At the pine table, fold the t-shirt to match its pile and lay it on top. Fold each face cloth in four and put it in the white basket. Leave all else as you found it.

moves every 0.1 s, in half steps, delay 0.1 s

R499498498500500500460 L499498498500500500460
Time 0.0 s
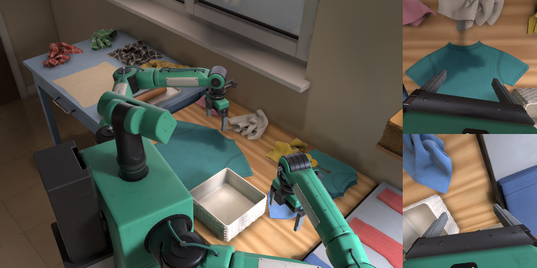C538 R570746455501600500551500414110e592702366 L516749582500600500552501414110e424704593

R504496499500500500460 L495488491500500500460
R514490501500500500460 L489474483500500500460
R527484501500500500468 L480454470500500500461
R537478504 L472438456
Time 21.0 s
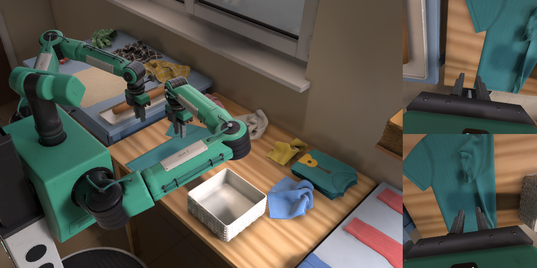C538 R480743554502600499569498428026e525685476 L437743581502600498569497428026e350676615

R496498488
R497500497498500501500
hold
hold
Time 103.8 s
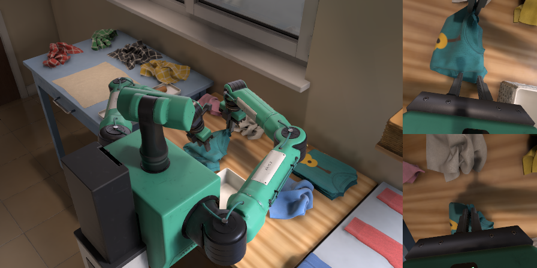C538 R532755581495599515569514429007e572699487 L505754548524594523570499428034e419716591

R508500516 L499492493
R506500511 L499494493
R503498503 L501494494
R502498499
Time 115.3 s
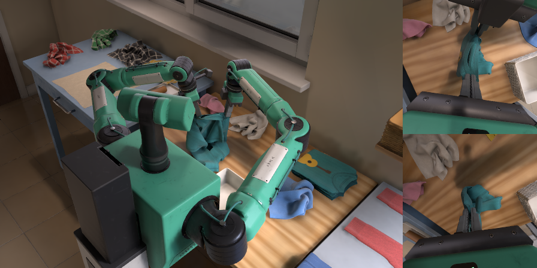C538 R527730573484599506522510403007e572688485 L498726567528596506522500402002e400705587

R484476474497530500500 L478474505500530500500
R484476474496530501500 L482474507500530500500
R485476476496528501500 L485476507500528500500
R485476476496528501500 L487478506500528500500
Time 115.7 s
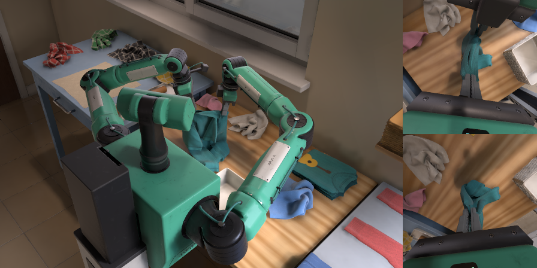C538 R523726569486599507501507400007e574682483 L494721569529596500500500400002e395704585

R484478474497530500500 L488480504500530500500
R484480474497530500500 L488480504500530500500
R484482474496530501500 L489480506502530499500
R484482474496530501500 L491482505502528499500
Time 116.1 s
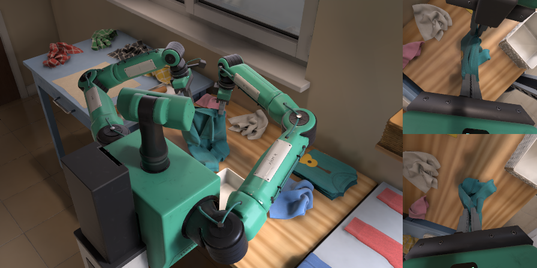C538 R520721564488599508479505402007e575678481 L491717570529596494479500402002e393704584

R485484476497530503500 L493486503501528502500
R485484476498530501500 L494486502501530502500e504496502
R484486477498528501500 L496486501500530500500e503492500
R481488477498528501500 L497486503500530500500e508498504
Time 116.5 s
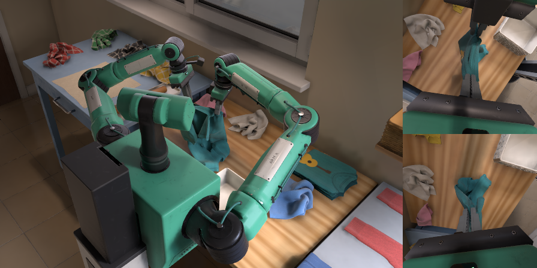C538 R517718560488599509459503409007e575674479 L490714572526596488459500409002e393704585

R481488477498530501500 L498486504500530500500
R483488475496530501500 L498488504500530500500
R483490475496530501500 L500490503500528500500
R482490478498528501500 L500490503500528500500
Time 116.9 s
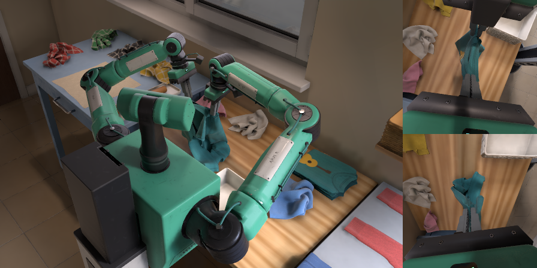C538 R513717555489599509440501420006e575670477 L489712573523596482440500420002e395703585

R486492483498524501500 L501492502502524499500
R490496488498518501500 L502494499502516499500
R492498491 L502496499501508502500
R498498494 L500498497
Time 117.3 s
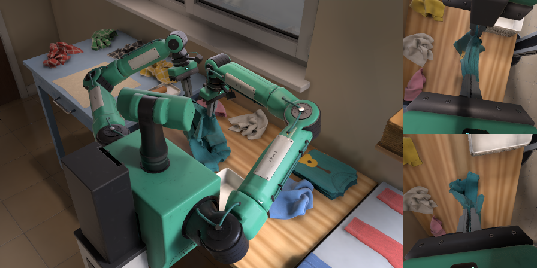C538 R510716553490599510428500430006e575668476 L489711574521596479429500430002e397704586

hold
hold
hold
hold
hold
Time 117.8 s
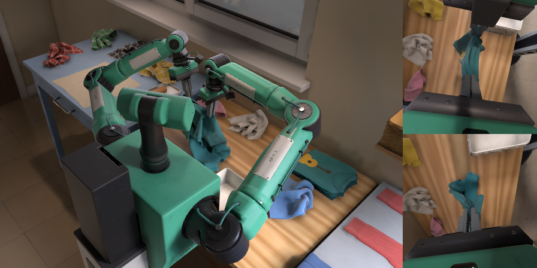C538 R510716552490599509428499430006e575667476 L489711574520596479429500430002e398704586

R500496497 L500496497
R500490497e497490500 L500490497e499492498
R499478496e497478500 L500478497e497480500
R499466496e498468501 L499464496e499468498
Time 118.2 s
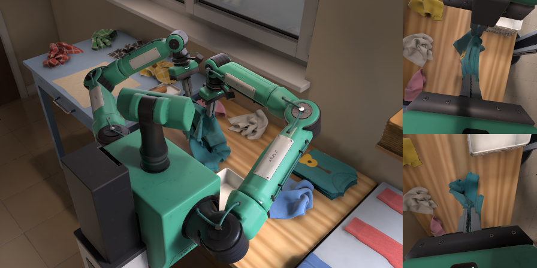C538 R510715552490599509429499430006e575667476 L489710574520596479429500430002e398703586

R499454496e500462503 L499454496e501462502
R500446497e498456501 L500446497e504456502
R500446497e497456503 L500446497e504454502
R500452497e498458501 L500452497e501458502
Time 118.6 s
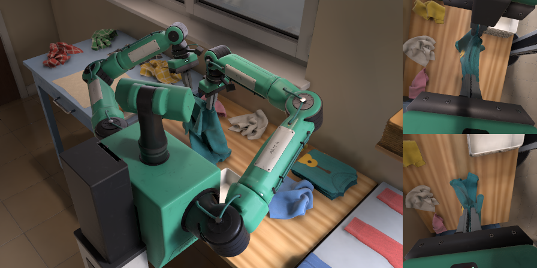C538 R510706552490599509429499430006e575658475 L489701574520596479429500430002e398695587

R500456497e500460503 L500456497e500460500
R500452497e500458503 L500452497e500456500
R500452497e500456503 L500450497e500454500
R499452496e498456501 L499450496e500456500
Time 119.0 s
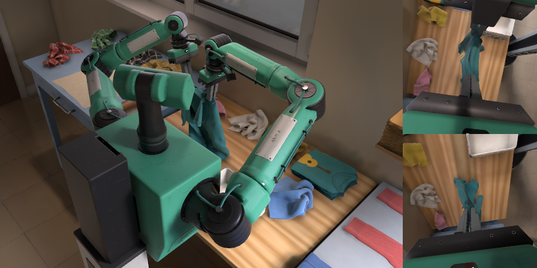C538 R510696552490599509429499430006e574649475 L489692574520596479429500430002e398685587

R499454496e498458501 L500452497e500458500
R500456497e498460501 L500456497e500460500
R500460497e500464503 L500460497e500462500
R500456497e500462503 L500458497e500460500
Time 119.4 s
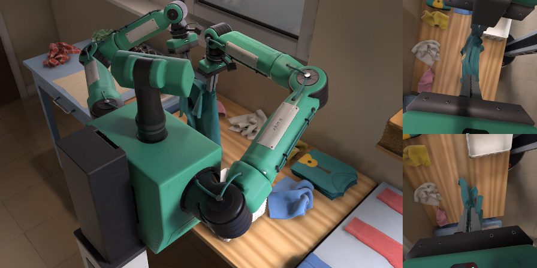C538 R510687552490599509429499430006e574639475 L489682574520596479429500430002e398676587

R499456496e500460503 L499454496e500458500
R500456497e500458503 L499456496e499458498
R500466497e501462504 L499466496e496460498
R500478497 L500478497e497476500
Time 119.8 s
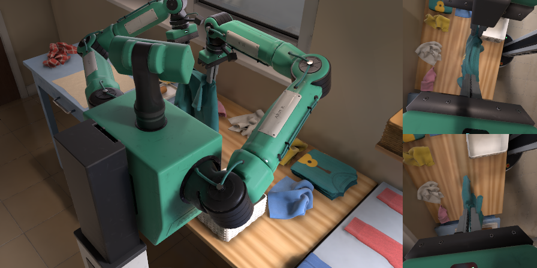C538 R510678552490599509429499430006e575630475 L489673574520596479429500430002e398667587

Le503490500
L500496497
hold
hold
